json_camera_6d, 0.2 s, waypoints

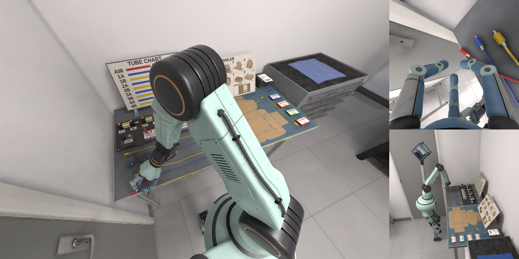R -252 261 593, -56 78 26, 53 10 84, 27, tips 0 -22 147, 19 11 147, -19 10 147. Base. Head -20 53. Camera 709, 0 -60 -80
{"arm": {"position": [-0.252, 0.261, 0.593], "rotation": [-0.635, -0.613, 0.469, 0.528, 0.099, 0.844], "gripper": 0.027, "thumb": [0.000, -0.022, 0.147], "index": [0.019, 0.011, 0.147], "middle": [-0.019, 0.010, 0.147]}, "base": [0.000, 0.000, 0.000], "head": [-0.350, 0.926]}

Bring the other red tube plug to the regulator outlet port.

{"arm": {"position": [-0.253, 0.273, 0.604], "rotation": [-0.613, -0.634, 0.471, 0.530, 0.111, 0.840], "gripper": 0.027, "thumb": [0.000, -0.022, 0.147], "index": [0.019, 0.011, 0.147], "middle": [-0.019, 0.011, 0.147]}, "base": [0.000, 0.000, 0.000], "head": [-0.350, 0.926]}
